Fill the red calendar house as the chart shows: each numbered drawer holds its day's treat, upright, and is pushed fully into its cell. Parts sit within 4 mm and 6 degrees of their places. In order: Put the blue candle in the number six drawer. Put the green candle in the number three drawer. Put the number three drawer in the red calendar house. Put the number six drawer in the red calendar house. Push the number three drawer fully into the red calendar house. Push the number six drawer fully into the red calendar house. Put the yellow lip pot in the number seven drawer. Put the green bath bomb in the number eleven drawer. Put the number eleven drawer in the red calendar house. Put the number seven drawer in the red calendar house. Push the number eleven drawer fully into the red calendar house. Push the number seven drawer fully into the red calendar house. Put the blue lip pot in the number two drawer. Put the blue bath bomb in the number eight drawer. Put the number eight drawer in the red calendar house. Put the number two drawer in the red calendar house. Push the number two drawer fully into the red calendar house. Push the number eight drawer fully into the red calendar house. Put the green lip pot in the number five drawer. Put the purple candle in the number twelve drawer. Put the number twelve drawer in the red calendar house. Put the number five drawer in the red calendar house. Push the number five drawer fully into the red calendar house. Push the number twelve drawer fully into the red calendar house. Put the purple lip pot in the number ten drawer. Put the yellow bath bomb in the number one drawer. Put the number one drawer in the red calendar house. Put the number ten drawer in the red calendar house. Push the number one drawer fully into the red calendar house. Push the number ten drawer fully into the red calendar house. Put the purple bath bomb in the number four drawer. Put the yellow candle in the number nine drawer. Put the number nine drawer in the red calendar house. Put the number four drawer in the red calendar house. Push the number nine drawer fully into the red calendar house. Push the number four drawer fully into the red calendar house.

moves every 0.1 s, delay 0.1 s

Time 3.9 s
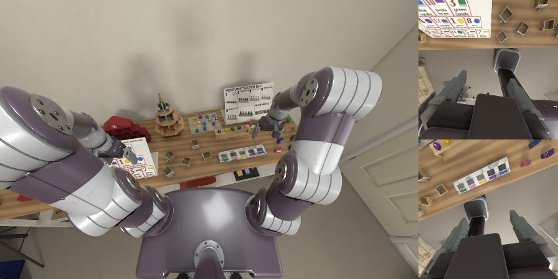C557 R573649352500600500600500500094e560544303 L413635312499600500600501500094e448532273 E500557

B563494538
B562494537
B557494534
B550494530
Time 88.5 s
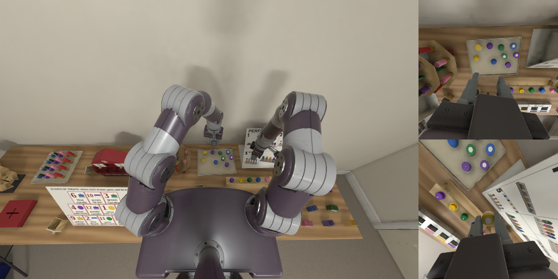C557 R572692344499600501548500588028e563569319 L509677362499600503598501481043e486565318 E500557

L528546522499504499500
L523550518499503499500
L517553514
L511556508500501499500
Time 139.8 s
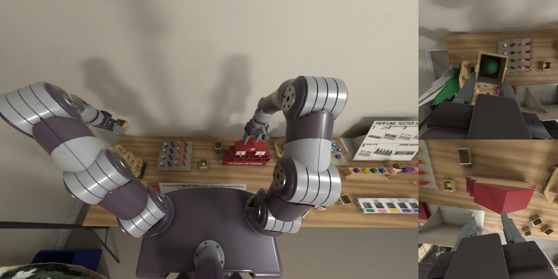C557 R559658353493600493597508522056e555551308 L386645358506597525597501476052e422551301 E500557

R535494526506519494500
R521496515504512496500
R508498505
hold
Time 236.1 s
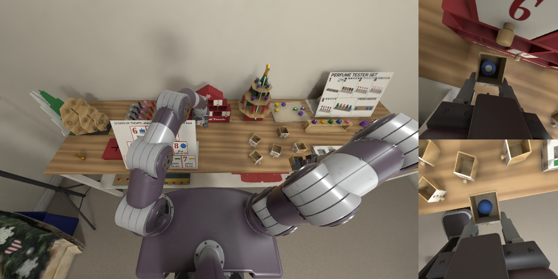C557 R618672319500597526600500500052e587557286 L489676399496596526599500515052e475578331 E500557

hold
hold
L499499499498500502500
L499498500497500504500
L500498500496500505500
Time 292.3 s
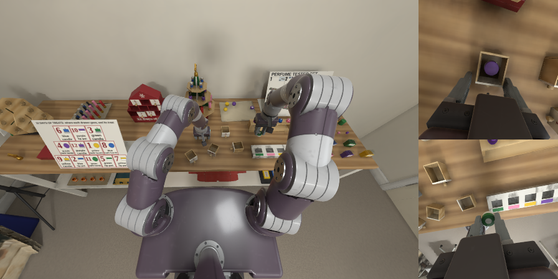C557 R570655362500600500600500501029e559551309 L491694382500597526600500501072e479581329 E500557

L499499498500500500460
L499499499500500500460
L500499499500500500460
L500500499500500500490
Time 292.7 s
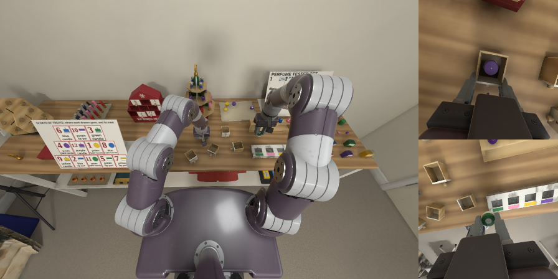C557 R570655362500600500600500501029e559551310 L491694382500597526600500501052e479581329 E500557

L499500499500500500490
L499499499500500500490
hold
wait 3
L500488499
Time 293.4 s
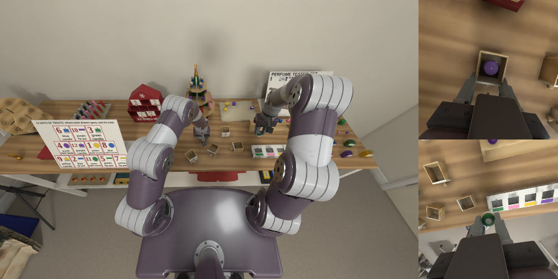C557 R570655362500600500600500501029e559551310 L491694382500597526600500501052e479581329 E500557

L500476499
L500467500
L499464499
L497462499500500501500
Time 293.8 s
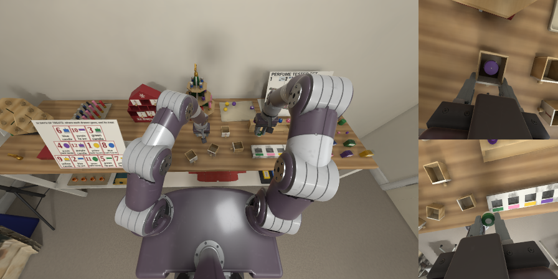C557 R570655362500600500600500501029e559551310 L491684382500597526600500501052e478575327 E500557

R497499498500501500500 L494463500
R483503496500504499500 L484467500
R467507494500508499500 L474475500
R453510491500512499500 L466484501
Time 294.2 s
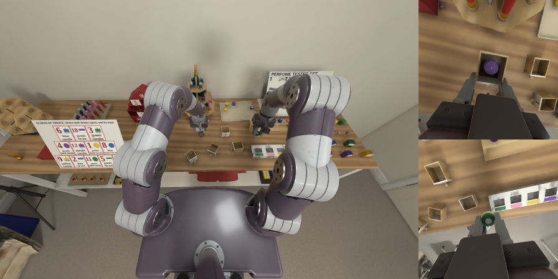C557 R566656361501600500600499497029e557551310 L487670382499597526600501501052e474565322 E500557

R446510490500514499500 L462490502
R443512489499514499500 L461493501500500500500
R443512489499514500500 L461493501
R444512489500514500500 L462494501
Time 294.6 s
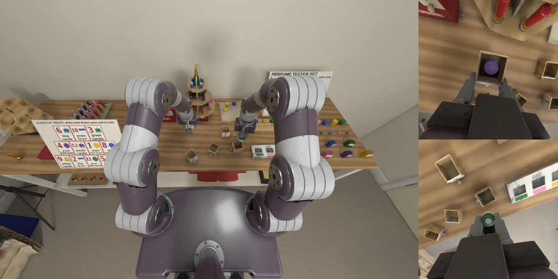C557 R547660358503600499598496480029e547552310 L474667383500597526600500501052e466560320 E500557

R444513489500515500500 L462494500
R444513489499515500500 L462494499
R444512489499515500500 L461494497
R444512489500514500500 L462495494
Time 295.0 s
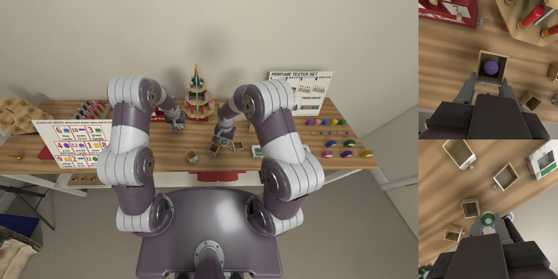C557 R521667353505600497590494457029e535555311 L455664383500597526600500501052e457558320 E500557

R444512489500514500500 L464495490
R444512489499514500500 L466495485
R444512489499515500500 L467496480500500500500
R444513490500515500500 L469497476
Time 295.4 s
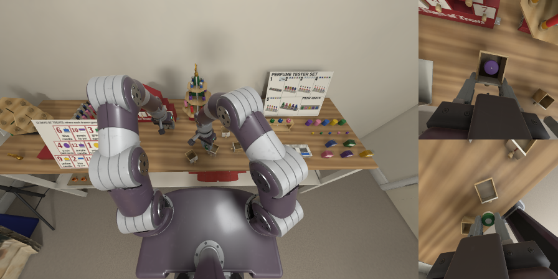C557 R498672349506600495579492440029e521561312 L440662378500597526600500501052e449556317 E500557

R448515490500515500500 L473499473
R460522492499516500500 L476499471
R474526495499516500500 L477499469
R489518497500510500500 L478499469
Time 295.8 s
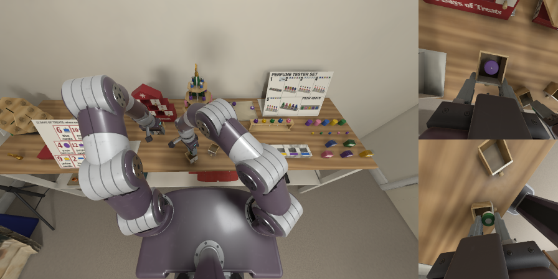C557 R479680346507599492564489424029e508571313 L429662367500596527600500500052e443553311 E500557

R497507499500504501500 L478499469
L477498469
L477499468
L477500468
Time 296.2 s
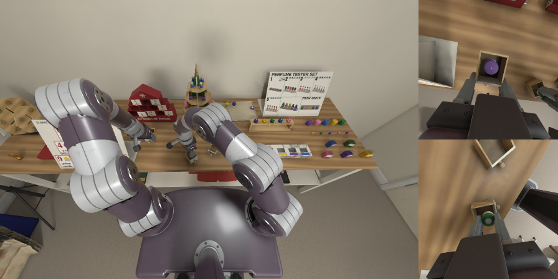C557 R477684345506599491559489420029e505576314 L419662355500596526600500500052e438550303 E500557

L477500469
L478499471e488498485
L481499474e489498487
L489499483e493499493
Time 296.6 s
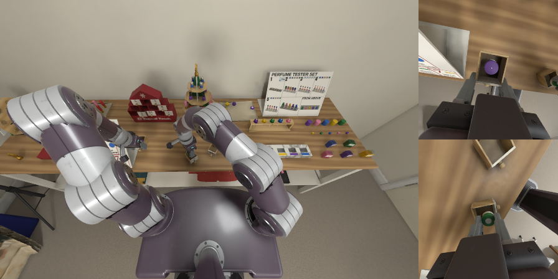C557 R477684346506599491559489420029e505576314 L409662343500596526600500500052e434549296 E500557

R501499499 Le497500498
hold
hold
L501499499
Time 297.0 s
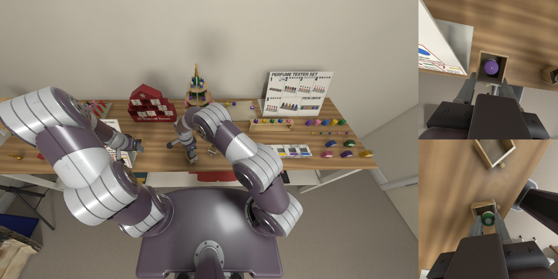C557 R477684346506599491559489420029e505576314 L407662340499597526600500501052e432549294 E500557

hold
hold
R502499499
hold
hold
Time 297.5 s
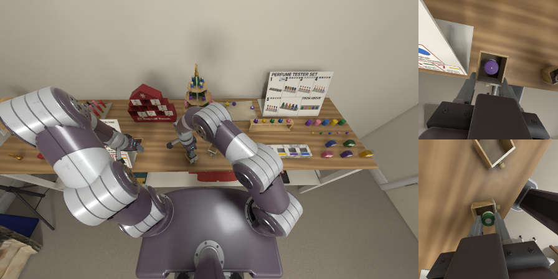C557 R477684345506599491559489420029e505576314 L407662340499597526600500501052e432549294 E500557

hold
R500503501500501500500
R500507503500502500500
R500510503
R501509502
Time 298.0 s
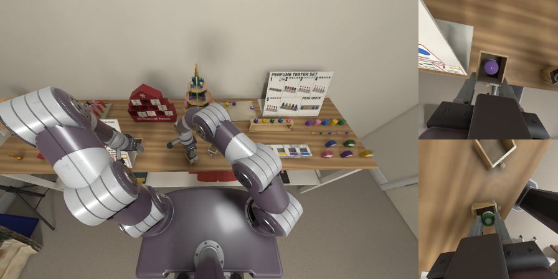C557 R477685346506599491558489419029e505577315 L407662340499597526600500501052e432549294 E500557

R501506500501500500500
hold
R499499500
R499499502
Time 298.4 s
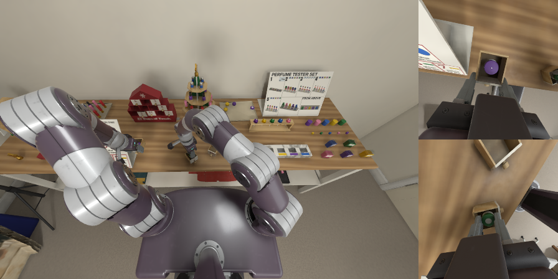C557 R477688347506599492557489419029e504580316 L407662340499597526600500501052e432549294 E500557

hold
hold
R500501499501500501500
R500503499502500501500
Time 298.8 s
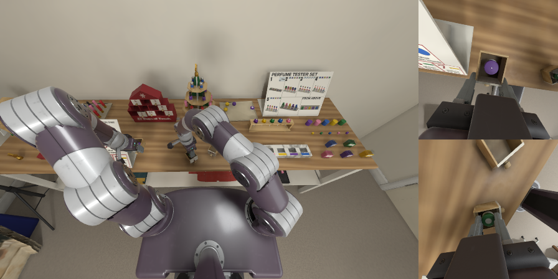C557 R476688348506599492557490419029e504580316 L407662340499597526600500501052e432549294 E500557

R501504499502500502500
R501504499502500502500
hold
hold
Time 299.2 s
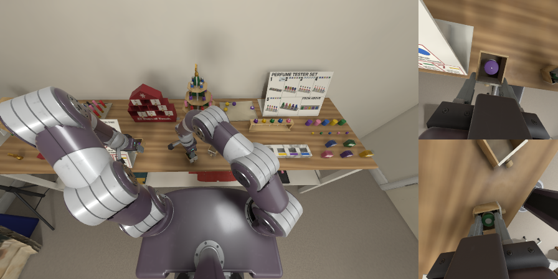C557 R476690348504600494557493418029e504580316 L407662340499597526600500501052e432549294 E500557

hold
R501504499503500502500
R501508499506500504500
R502506499
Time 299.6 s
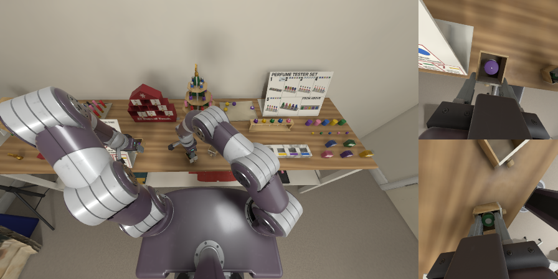C557 R476691348503600496558495418029e504580315 L407662340499597526600500501052e432549294 E500557

R502501499502500502515
R501499499500500501511
R500500499
hold
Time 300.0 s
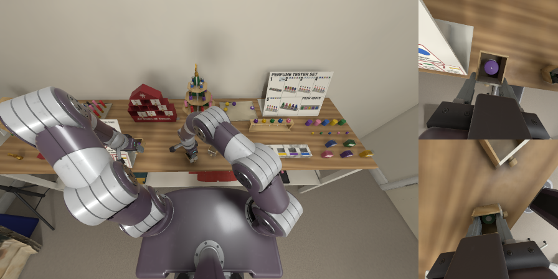C557 R476693348500600500558500418035e505580315 L407662340499597526600500501052e432549294 E500557

R501499499
hold
R501497499501501500500
R501488499501504500500
R501479501500508500500
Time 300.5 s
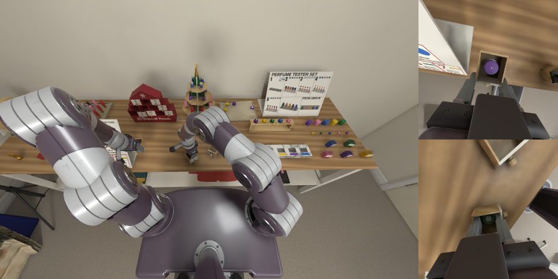C557 R477693347500600500557500418034e505580315 L407662340499597526600500501052e432549294 E500557

R501478511500514500500
R501482523500519500500
R501490531500520500500
R501496535500520500500
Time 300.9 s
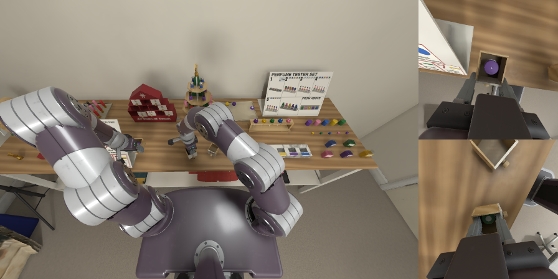C557 R476685352500600500541500409034e507576315 L407662340499597526600500501052e432549295 E500557

R501501536500519500500
R501504533500519500500
R501513522501517500500
R500520510501513501500
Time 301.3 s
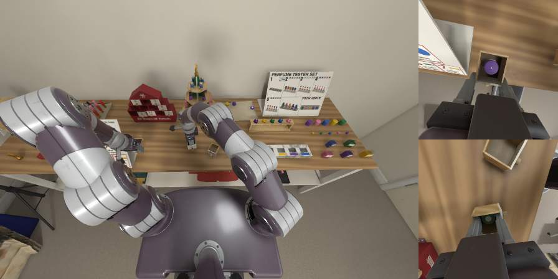C557 R477685367501600499514499401034e508584322 L407662340499597526600500501052e432549294 E500557

R500519502501507501500
R501513499
R501506499501500500500
R501501499501500500494
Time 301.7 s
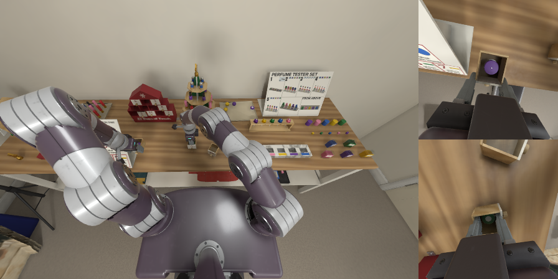C557 R477692370500600499501499400034e508591325 L407662340499597526600500501052e432549294 E500557

R500498499
R501497499
R501496499
R501495499
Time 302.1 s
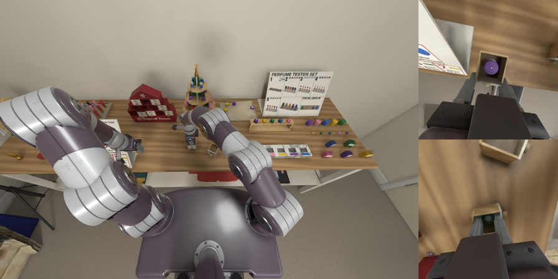C557 R477693370500600500501500400028e507591325 L407662340499597526600500501052e432549294 E500557

R501494499
R501491499
R501484499
R501478499
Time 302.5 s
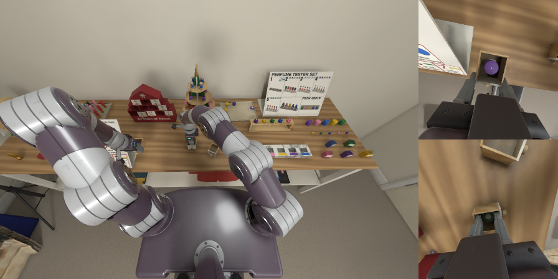C557 R477690370500600500501500400028e508589324 L407662340499597526600500501052e432549294 E500557

R501483499
hold
hold
hold
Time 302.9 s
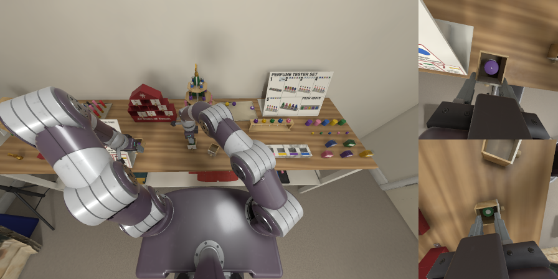C557 R477684370500600500501500400028e508585323 L407662340499597526600500501052e432549294 E500557

hold
R501491498500487498540
R502485497501475496540
R502484496502469495540
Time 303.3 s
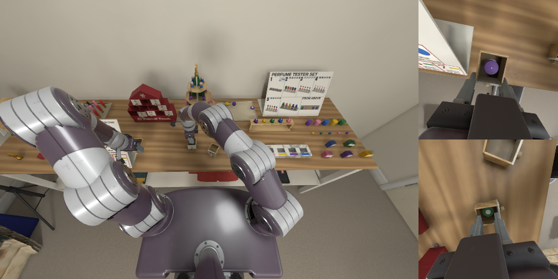C557 R477683370501600500508500400028e508584323 L407662340499597526600500501052e432549294 E500557

R502488494503469495540
R502492492503468496540
R502496489503469496530
R501498488504469496500
